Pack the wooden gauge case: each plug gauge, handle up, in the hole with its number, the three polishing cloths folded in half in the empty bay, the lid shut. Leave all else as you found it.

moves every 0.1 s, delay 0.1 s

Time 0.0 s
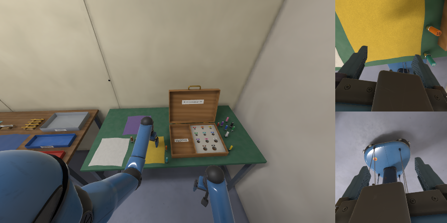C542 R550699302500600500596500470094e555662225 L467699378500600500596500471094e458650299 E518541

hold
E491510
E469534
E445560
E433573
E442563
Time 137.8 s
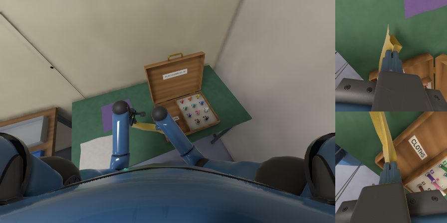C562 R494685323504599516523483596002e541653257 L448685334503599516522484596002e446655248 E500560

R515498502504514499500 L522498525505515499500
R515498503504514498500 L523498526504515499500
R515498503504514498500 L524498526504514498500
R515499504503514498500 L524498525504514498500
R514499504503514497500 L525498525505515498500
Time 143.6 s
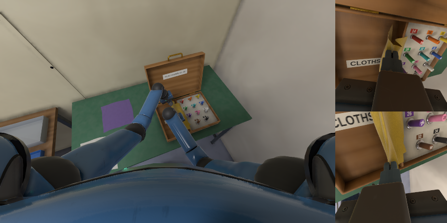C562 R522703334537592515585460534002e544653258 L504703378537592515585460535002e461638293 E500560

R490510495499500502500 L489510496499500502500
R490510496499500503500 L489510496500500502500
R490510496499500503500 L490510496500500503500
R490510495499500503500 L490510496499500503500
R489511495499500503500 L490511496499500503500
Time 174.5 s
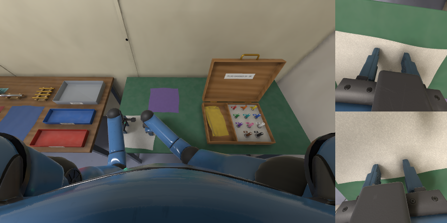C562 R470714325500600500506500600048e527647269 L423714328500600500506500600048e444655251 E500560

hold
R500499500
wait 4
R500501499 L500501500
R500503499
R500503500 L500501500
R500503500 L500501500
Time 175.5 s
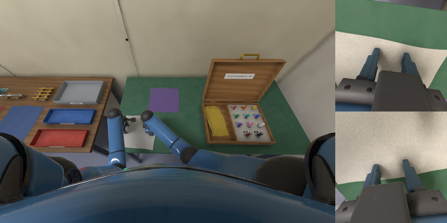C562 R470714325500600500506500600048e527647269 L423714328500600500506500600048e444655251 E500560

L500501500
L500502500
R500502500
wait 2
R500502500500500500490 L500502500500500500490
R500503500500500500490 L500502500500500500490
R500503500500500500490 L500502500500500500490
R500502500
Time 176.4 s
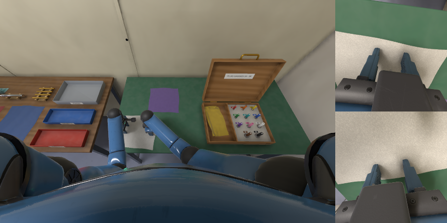C561 R470714325500600500506500600048e527647270 L423714328499600500506500600038e443655251 E500560

L500502501500500499504
R500503500500500500504
R500503500500500500497 L500502500500500500494
hold
L500503500
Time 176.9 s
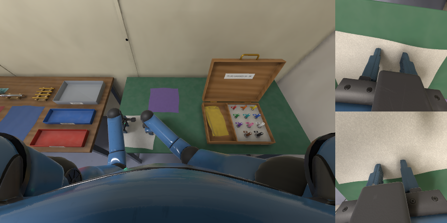C562 R470714325500600500506500600038e527647270 L423714328500600500506500600042e443655251 E500560

R500502501 L500503500500500500492
L500502500500500500504
R500503501
R500503500500500500493 L500503500500500500495
hold
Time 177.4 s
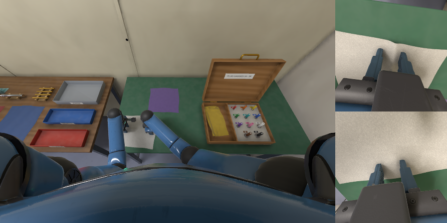C561 R470714325500600500506500600029e527647270 L423714328499600500506500600035e443655251 E500560

L500502500
hold
R500502500
L500503500
R500502501500500500495 L500503500500500499493
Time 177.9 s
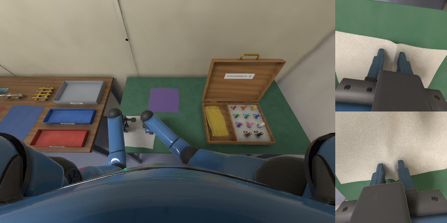C562 R470714325500600500506500600029e527647270 L423714328499600500506500600030e443655251 E500560

L500502500
R500503500
hold
L500503501
R500502501
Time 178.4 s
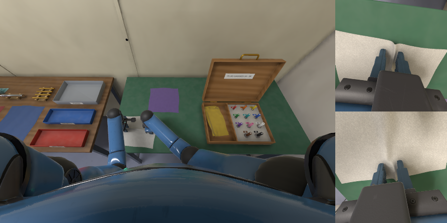C561 R470714325500600500506500600024e527647270 L423714328500600500506500600023e443655251 E500560

R500502501500500500493 L500502501500500500495
hold
hold
R501503500
L500503501
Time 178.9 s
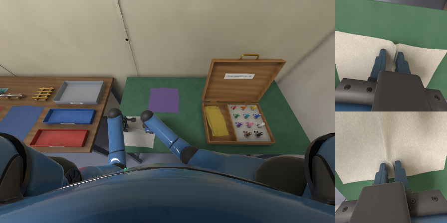C561 R470714325500600500506500600018e527647270 L423714328500600500506500600019e443655251 E500560

hold
R500502501500500500495 L500502500500500500493
R500503501
hold
R501503500 L500503500
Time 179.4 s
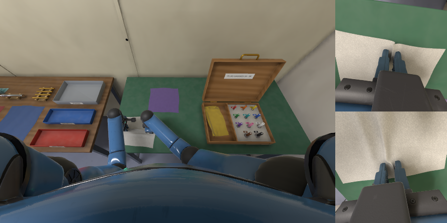C562 R470714325500600500506500600014e527647270 L423714328500600500506500600013e443655251 E500560

R501503500500500500495 L500503500500500500496
hold
hold
hold
R501503500500500500497 L500502500500500500497
hold
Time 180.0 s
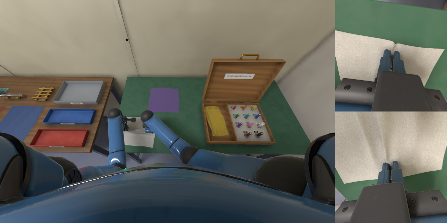C562 R470714325499600501506499600002e527647269 L423714328500600501506499600002e444655251 E500560

R501503500499500499504 L500503499500500500505
hold
R501503500500500500495 L499503499499500500495
hold
hold
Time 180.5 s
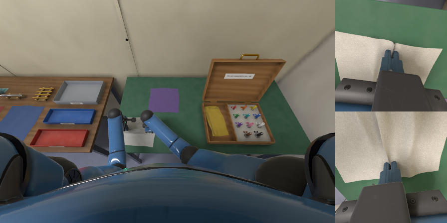C562 R470714325500600500505500600002e527647270 L423714328500600500506500600004e443655251 E500560

L500502499
hold
hold
L500503499
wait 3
R501501500 L499500499
R501495500e500491500 L499494499e500491500
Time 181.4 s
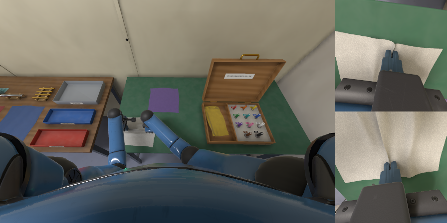C562 R470714325500600500505500600002e527647270 L423714328500600500506500600002e444655251 E500560

R501485500e500482500 L500484500e500482500
R500478499e500478500 L500477500e500478500
R501476499e500479500 L500476500e500479500
R501478499e500479500 L500478499e500479500
R500484500e499479501 L500484500e500480500
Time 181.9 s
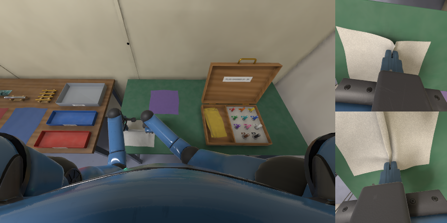C562 R470714325500600500506500600002e527646269 L423714328500600500506500600002e444653251 E500560

R500493500e499488501 L499493500e500488500
hold
hold
hold
L500499500
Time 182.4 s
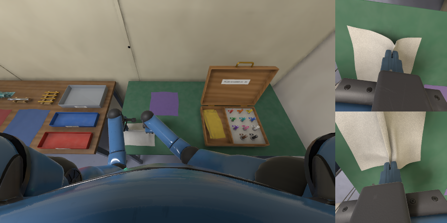C562 R470715325500600500506500600002e527647269 L423715328500600500506500600002e444655251 E500560

hold
R501497500 L500497500
R500494500500501500500 L500494500500499499500
R500490500 L500490500
R500486500 L500486500
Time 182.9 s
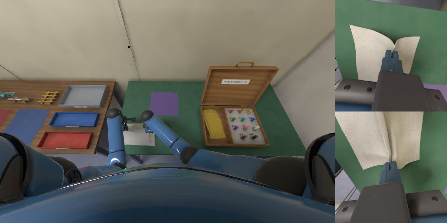C562 R470713325499600500506500600002e527647269 L423713328501600500505500600002e444654251 E500560

R501483500 L500483500
R501482499 L500481500
R500481499 L500481500
R500481500 L500481500
R500480500 L500480500
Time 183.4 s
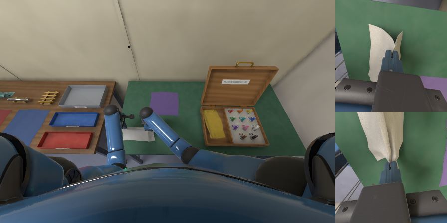C562 R470703325499600500506500600002e527647269 L423703328501600500505500600002e443654252 E500560

R500480500 L500480500
R500481500 L499480500
R500481500 L499481500
R500482500 L500482500
R501484500 L500485500
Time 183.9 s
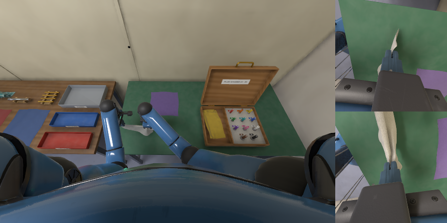C562 R470691325499600500506500600002e527647270 L423691328501600500505500600002e443654254 E500560

R501488500 L500489500
R500492500 L500492500
R500496500500500499500 L500495500
hold
hold
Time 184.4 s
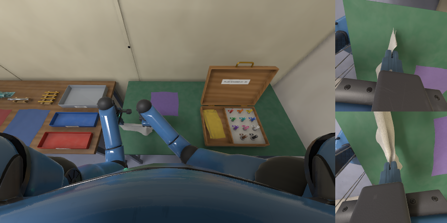C562 R470688325500600500506500600002e526646270 L423688328501600500505500600002e443654255 E500560

hold
hold
hold
B501496493
B502486479
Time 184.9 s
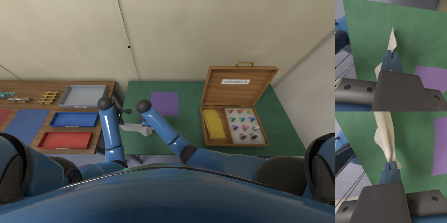C562 R471688325500600500506500600002e527646270 L423688328501600500505500600002e443654255 E500560

L502499500500500501500 B504475463
B505466450
B506459440
B506455434
L502499499 B506455434
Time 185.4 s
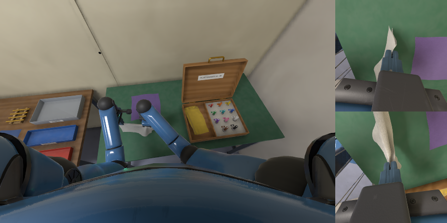C562 R470688325500600500506500600002e521646269 L423688327500600500505500600002e438654251 E500560

B505460440
B504467449
B503476462
B502486478
hold
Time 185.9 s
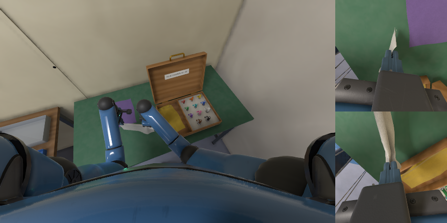C562 R469688325499600500506500600002e524646270 L422688328500600500505500600002e441654255 E500560

hold
hold
hold
hold
hold
